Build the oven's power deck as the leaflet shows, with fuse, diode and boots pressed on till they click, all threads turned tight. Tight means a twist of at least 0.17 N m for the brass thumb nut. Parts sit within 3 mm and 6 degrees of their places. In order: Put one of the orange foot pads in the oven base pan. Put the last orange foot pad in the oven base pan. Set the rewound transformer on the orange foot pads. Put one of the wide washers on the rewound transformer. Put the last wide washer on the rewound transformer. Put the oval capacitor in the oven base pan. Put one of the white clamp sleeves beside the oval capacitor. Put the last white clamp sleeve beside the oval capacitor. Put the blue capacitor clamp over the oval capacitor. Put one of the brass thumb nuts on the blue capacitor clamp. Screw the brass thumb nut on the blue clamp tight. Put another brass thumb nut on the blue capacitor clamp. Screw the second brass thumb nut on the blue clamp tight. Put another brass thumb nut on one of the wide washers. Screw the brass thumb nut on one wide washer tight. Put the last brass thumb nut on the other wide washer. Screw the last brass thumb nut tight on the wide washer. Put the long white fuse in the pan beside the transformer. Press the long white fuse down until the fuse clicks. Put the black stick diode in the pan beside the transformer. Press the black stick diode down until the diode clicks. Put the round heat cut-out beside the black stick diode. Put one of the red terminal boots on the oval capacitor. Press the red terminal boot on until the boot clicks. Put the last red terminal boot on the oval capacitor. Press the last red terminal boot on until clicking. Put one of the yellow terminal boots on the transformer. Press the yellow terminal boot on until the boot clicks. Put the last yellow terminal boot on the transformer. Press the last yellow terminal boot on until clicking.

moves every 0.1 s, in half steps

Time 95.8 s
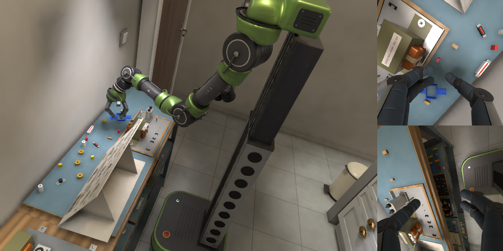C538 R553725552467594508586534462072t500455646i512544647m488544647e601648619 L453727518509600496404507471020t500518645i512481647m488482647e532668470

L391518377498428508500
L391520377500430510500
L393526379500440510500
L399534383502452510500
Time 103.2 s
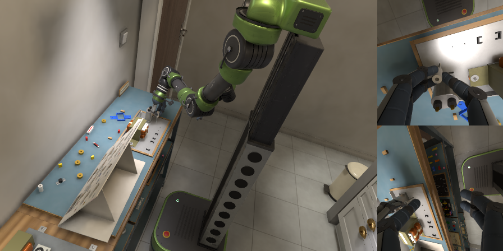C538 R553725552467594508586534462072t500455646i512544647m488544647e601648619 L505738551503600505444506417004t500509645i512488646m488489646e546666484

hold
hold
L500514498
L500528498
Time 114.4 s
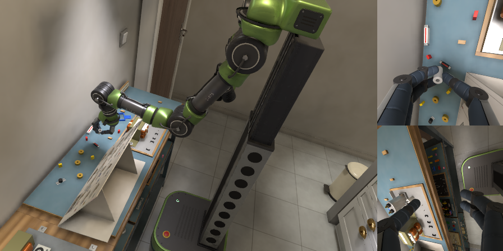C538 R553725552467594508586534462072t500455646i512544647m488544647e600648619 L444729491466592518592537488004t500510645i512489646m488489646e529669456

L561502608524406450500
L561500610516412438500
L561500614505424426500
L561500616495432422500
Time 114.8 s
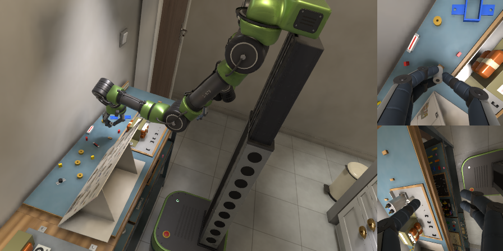C538 R553725552467594508586534462072t500455646i512544647m488544647e600648619 L454729508488598515594506533004t500510645i512489646m488489646e525667461

L563500621493430430500
L567500623492420446500
L571500623492410462500
L573500621492404470500
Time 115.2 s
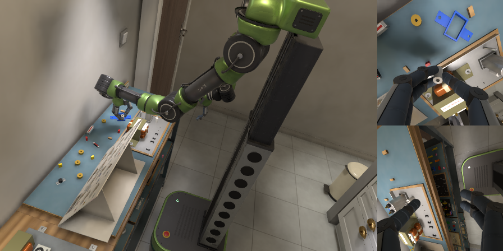C538 R553725552467594508586534462072t500455646i512544647m488544647e600648619 L462730524511599510576485563004t500510645i512489646m488489646e519662468

L573502621490402474500
L571502619488400474500
L567506615486402474500
L561508608486406476500
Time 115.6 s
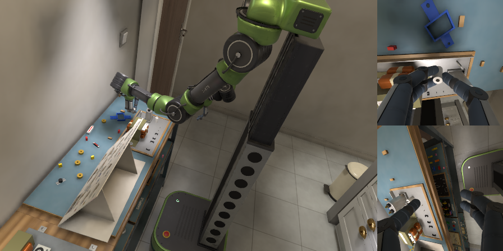C538 R553725552467594508586534462072t500455646i512544647m488544647e600648619 L474730545520597511526484595004t500510645i512489646m488489646e527665471

L553510596488418480500t500490496m500511496
L545514580490432484500
L534518556494454490500
L524522534496474494500
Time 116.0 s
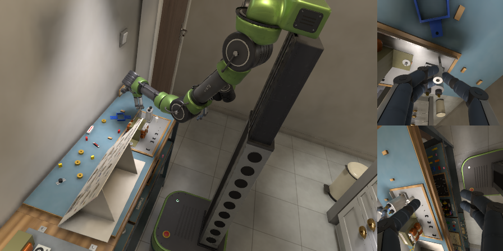C538 R553725552467594508586534462072t500455646i512544647m488544647e600648619 L481732556524596512493489599004t500510645i512489646m488490646e531666474

L514518516
hold
L502504500
hold
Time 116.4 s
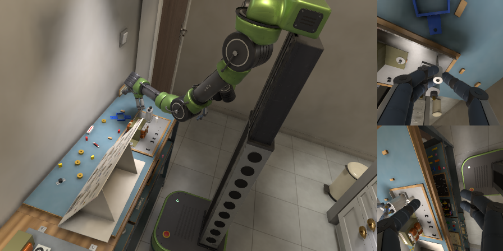C538 R553725552467594508586534462072t500455646i512544647m488544647e600648619 L482735559525596513488490599004t500510645i512489646m488490646e532666475

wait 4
L500498496
hold
hold
L502502498488500504500
L502504500478500506500
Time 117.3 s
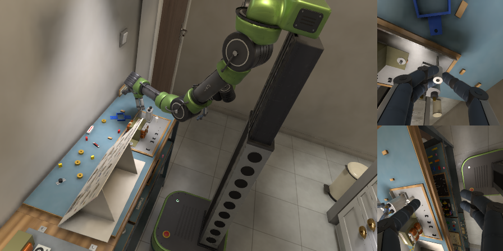C538 R553725552467594508586534462072t500455646i512544647m488544647e600648619 L482735558524596511488492599004t500510645i512489646m488490646e532666476

L502506500478500506500
L502506500
L500506498
L500506498
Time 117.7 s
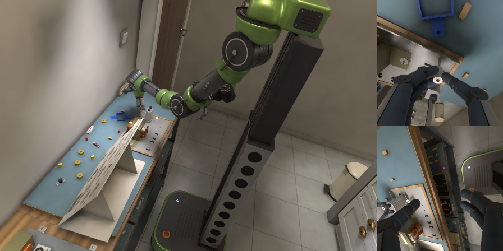C538 R553725552467594508586534462072t500455646i512544647m488544647e600648619 L482736559522597503488500599004t500510645i512489646m488490646e531664479

L502506496
L502506496
hold
hold
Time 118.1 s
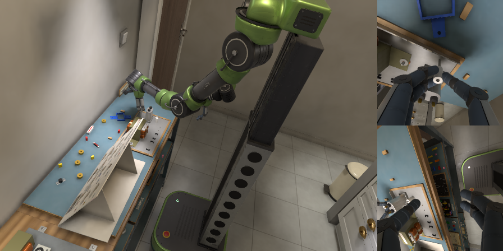C538 R553725552467594508586534462072t500455646i512544647m488544647e600648619 L482737558522597503488500599004t500510645i512489646m488490646e530664479

hold
hold
L502514498498500502500
L502528498496500502500
L502540498
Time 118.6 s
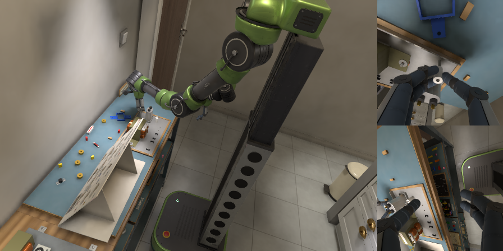C538 R553725552467594508586534462072t500455646i512544647m488544647e600648619 L482739559522598502488501599004t500510645i512489646m488490646e530664479

L502540498498500502500
L502534498
L502528498
L502520498
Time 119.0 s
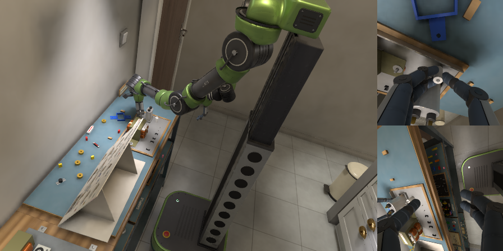C538 R553725552467594508586534462072t500455646i512544647m488544647e600648619 L482745559521598501488502599004t500510645i512489646m488490646e529662481

L500514498t500493497i500508497m500509496
L502508498t500498499i500503499m500503499
Lt500501500i500499500m500499500
Lt500502500i500498500m500498500
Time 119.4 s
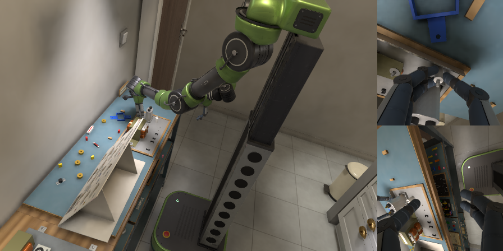C538 R553725552467594508586534462072t500455646i512544647m488544647e600648619 L482747559521598501488502599006t500512645i512489646m488489647e528662482

Lt500503500i500496500m500496500
Lt500504500i500496500m500496500
Lt500505500i500495500m500494500
Li500497500m500496500
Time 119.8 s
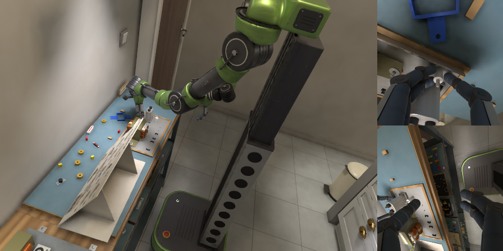C538 R553725552467594508586534462072t500455646i512544647m488544647e600648619 L482747559521598501488502599015t500516645i512484647m488485647e528662482

Lm500498500
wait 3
L500496496
L500482496
L500468494504504502500t500505500i500495500m500495500
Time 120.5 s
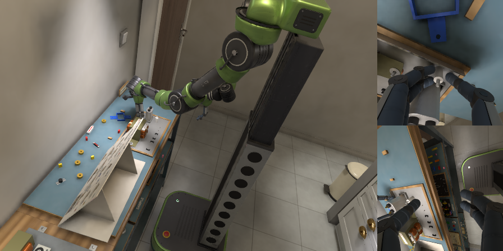C538 R553725552467594508586534462072t500455646i512544647m488544647e600648619 L482747559521598501488502599019t500518645i512483647m488483647e528662482

L496452490510518506500
L492444482518538512500
L482446470526562518500
L474454460528582524500i500499500
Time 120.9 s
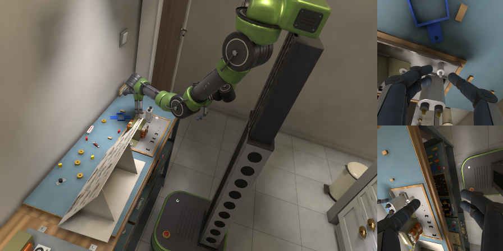C538 R553725552467594508586534462072t500455646i512544647m488544647e600648619 L480739557516599505504494600028t500523645i512478647m488478647e531665477

L464466448528596528500
L460474442526604530500
L457480436520606532500
R500496498 L453484432516606532500
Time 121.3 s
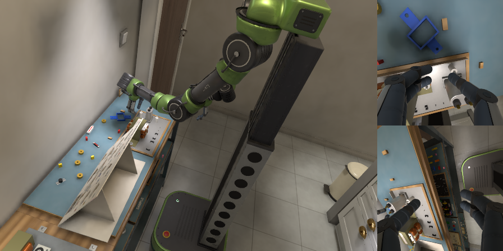C538 R553725552467594508586534462072t500455646i512544647m488544647e600648619 L474735549505599513554486583028t500523645i512478647m488478647e528665474

R496486496500500502500 L451488428510606532500
R490476494500502504500 L449490424504606532500
R478476490498506504500 L449492420500606532500
R464482488494510502500 L449492420496604532500
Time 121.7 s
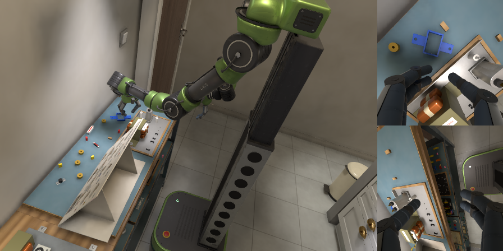C538 R551723551466594508586535461072t500455646i512544647m488544647e604648618 L466733538496599517591497541028t500523645i512478647m488478647e522663473

R450490488492516500500 L455494426492590530500
R438494490490520500500 L461494434492576530500
R430496489488524500500 L466496442492564528500
R412500489486530498500 L464498440492564530500
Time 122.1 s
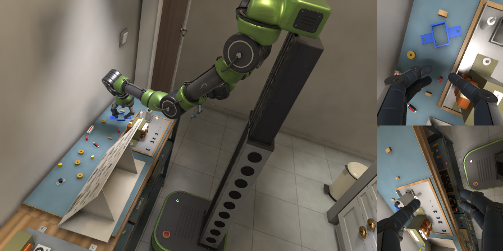C538 R543722550467594507582532452072t500455646i512544647m488544647e628653601 L459733527488598517599513497028t500523645i512478647m488478647e521662472

R386502491484536496500 L461500436490570534500
R358506493482544492500 L455500430486578536500
R338506497480550488500 L453500424480588530500
R326508499480552486500 L449498420472594520500
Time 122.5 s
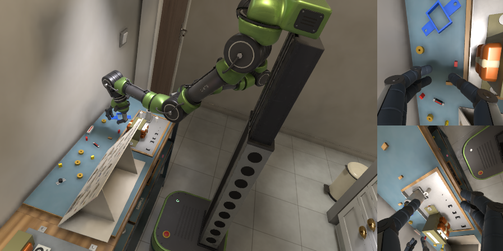C538 R527723548471596505573525436072t500455646i512544647m488544647e628665574 L453733519478596518590527465028t500523645i512478647m488478647e523664470

R322510503482552484500 L447500418462598504500
R318512505484550482500 L445500418456598496500
R318516507486548480500 L443500418456598494500
R318518507488546480500 L445502416460600496500
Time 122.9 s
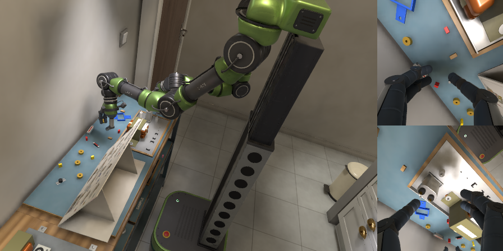C538 R497726548483598502551510415072t500455646i512544647m488544647e599676556 L443733505483598510553517417028t500523645i512478647m488478647e517660472

R320522509492542478500 L447502414466602496500
R324530509494534480500 L449504414470606494500
R334544509498524482500 L451506414472606492500
R358562509500514486500 L451508418474608488500
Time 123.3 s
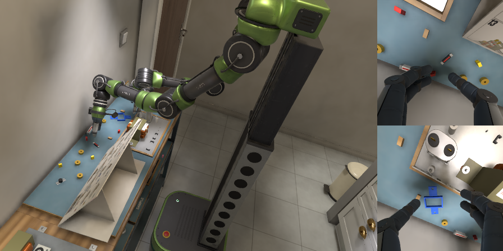C538 R469731550494600500534502406072t500455646i512544647m488544647e564673548 L435734491489599501502501400028t500523645i512478647m488478647e516660470

R400576507500506488500 L451512422476608484500
R442580506 L455516428480608480500
R474570502 L461522434484604476500
R494550502 L468528444488596476500
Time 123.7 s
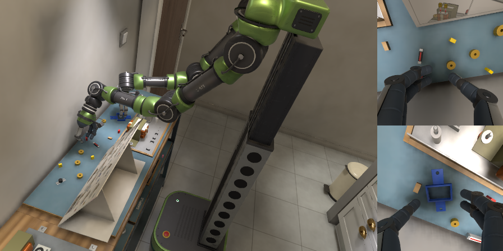C538 R456742551500600500532500405072t500455646i512544647m488544647e545665546 L427737480498600494448494415028t500523645i512478647m488478647e516661466

R500528500 L476538456492578476500
R504512500500500500500 L484544470494558480500
R502504500 L490542482498534486500
L496532492
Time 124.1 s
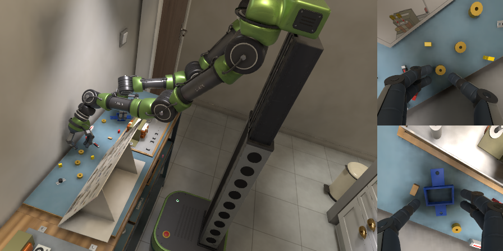C538 R456746551500600500532500405072t500455646i512544647m488544647e543664546 L424743474507599489421499439028t500523645i512478647m488478647e512659464

L500520496500506498500
hold
hold
hold
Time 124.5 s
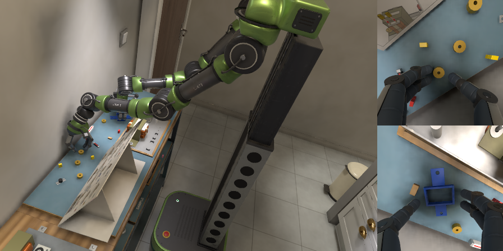C538 R456746551500600500532500405072t500455646i512544647m488544647e543664546 L424746474508599489419500441028t500523645i512478647m488478647e510658464

hold
hold
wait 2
R502498502 L502496502
R502498504
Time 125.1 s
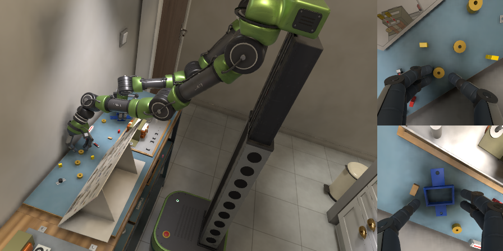C538 R456746551500600500532500405072t500455646i512544647m488544647e543664546 L424746474508599489419500441028t500523645i512478647m488478647e510658464

hold
L504498502
hold
hold
hold
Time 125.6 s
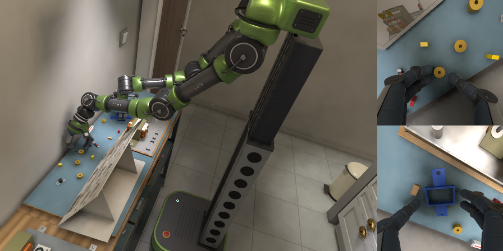C538 R456746551500600500532500405072t500455646i512544647m488544647e543664546 L424746474508599489419500441028t500523645i512478647m488478647e510658464

R502510498
R502522498500502502500
R502528498
R502526498
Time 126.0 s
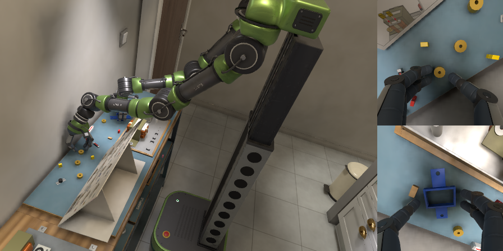C538 R456749551500600500531500405072t500455646i512544647m488544647e542663546 L424746474508599489419500441028t500523645i512478647m488478647e510658464

R502518500
R502514500
hold
hold
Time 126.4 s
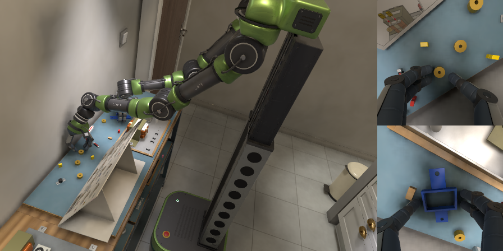C538 R455751551500600500531500405072t500455646i512544647m488544647e541662546 L424746474508599489419500441028t500523645i512478647m488478647e510658464

L502498500
Rt500504500i500496500m500496500
Ri500495500
R504502500502500500500t500505500m500495500
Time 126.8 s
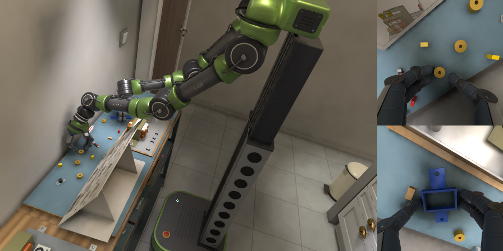C538 R455751551500600499531500405070t500457646i512544647m488543647e540662546 L424746474508599489419500441028t500523645i512478647m488478647e510658464

Rt500505500
R504502502t500505500i500495500m500495500
Rt500505500
Rt500505500i500495500m500495500
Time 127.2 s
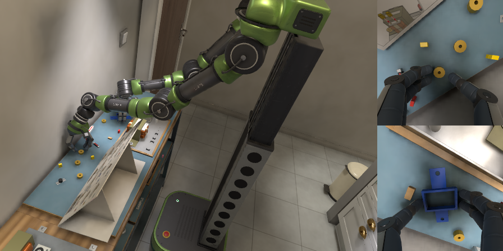C538 R455751550500600500531500405063t500461646i512542647m488542647e540662546 L424746474508599489419500441028t500523645i512478647m488478647e510658464

Rt500505500i500495500
Rt500505500i500495500m500495500
Rt500505500
Rt500500499i500495500m500495500
Rt500503499i500498500m500498500
Rt500507498i500495499m500495499
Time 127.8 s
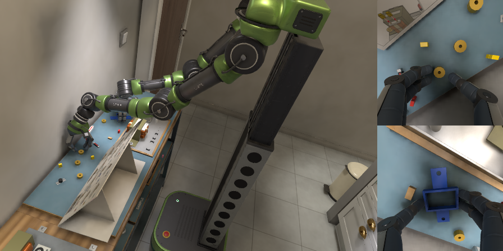C538 R455751551500600500531500405059t500464645i512540647m488540647e540662546 L424746474508599489419500441028t500523645i512478647m488478647e510658464

Rt500510498i500493499m500493499
hold
R504502502i500492499m500492499
Rt500508499
hold
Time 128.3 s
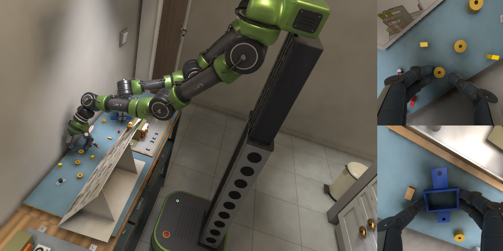C538 R455751551500600500531500405057t500466645i512540646m488540646e540662546 L424746474508599489419500441028t500523645i512478647m488478647e510658464

hold
R504488502
R504472502
R506442502
R512414500500502500500
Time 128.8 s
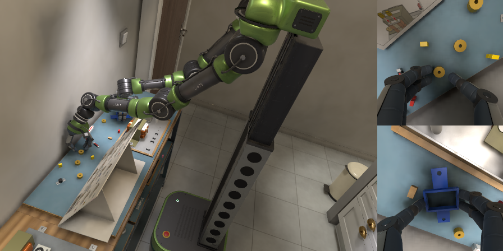C538 R455748551500600500531500405057t500466645i512540646m488540646e542663546 L424746474508599489419500441028t500523645i512478647m488478647e510658464

R536390504500510500500
R562378506500522500500
R600390511500538500500
R630410513500550500500
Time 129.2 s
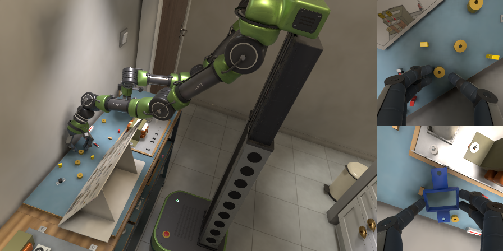C538 R462732552499600500522501403057t500466645i512540646m488540646e552668547 L424746474508599489419500441028t500523645i512478647m488478647e510658464

R650436517500560498500
R652458517500562498500
R636480515498558498500
R612498513498550500500
